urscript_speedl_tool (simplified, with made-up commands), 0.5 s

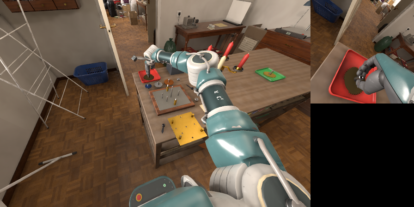R -52 464 683, 0 100 0, -18 0 98, 9, tips 15 31 124, 24 55 125, 7 55 125, -10 43 56, -22 42 51. Base. Head -20 50. Camera 1353, 0 77 64, 100 0 0

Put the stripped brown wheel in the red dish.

speedl(in_tool([0.000, 0.000, 0.000, 0.00, 0.00, 0.00]), a=5)
rq_move(175)
set_thumb([0.000, -0.024, 0.001])
set_index([0.000, 0.029, 0.000])
set_middle([0.000, 0.030, 0.001])
set_ring([0.000, -0.002, 0.004])
set_little([-0.001, 0.001, 0.006])
set_base([0.000, 0.000, 0.000])
set_head([0.00, 0.00])
